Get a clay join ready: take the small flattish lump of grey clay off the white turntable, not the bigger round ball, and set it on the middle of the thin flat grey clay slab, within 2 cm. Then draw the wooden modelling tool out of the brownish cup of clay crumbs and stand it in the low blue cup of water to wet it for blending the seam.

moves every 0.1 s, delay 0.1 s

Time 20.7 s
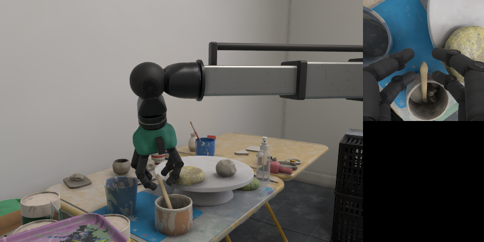C509 R487559418504593535593483533019t518483646i518518647m482518646r482482647e509502400

Rt500504500i500495500m500496500r500505500
Rt500504500i500495500m500496500r500505500
Rt500504500i500495500m500496500r500505500
Rt500504500i500495500m500495500r500505500
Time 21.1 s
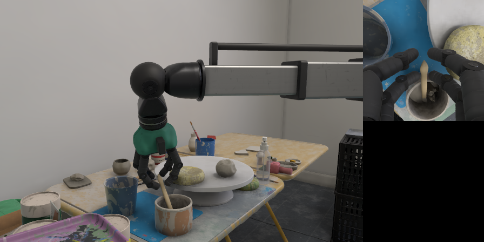C509 R487559418504593535593483533008t518488646i518512647m482514646r482488647e509502400

Rt500504500i500495500m500500501r500501500
Rt500504500i500495500m500501500r500499500
Rt500504500i500496500
Rt500501500i500499499m500498499r500502499
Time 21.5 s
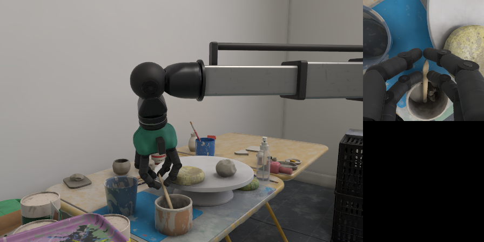C509 R487559418504593535593483533000t518492646i518507647m482512647r482490647e509502400

Rt500507497i500489494m500487495r500513495
Rt500510495i500484492m500482493r500517493
Rt500511494i500483491m500482492r500517492
Rt500503498i500493497m500493498r500506498
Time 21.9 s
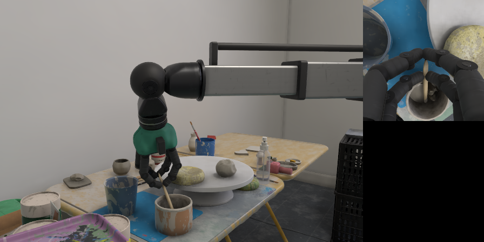C509 R487559418504593535593483533000t518494646i518505646m482509646r482494646e509502400

Rt500501499i500497499m500496499r500503499
R500499500t500501499
R500496500e499496499
R500489500e499489499
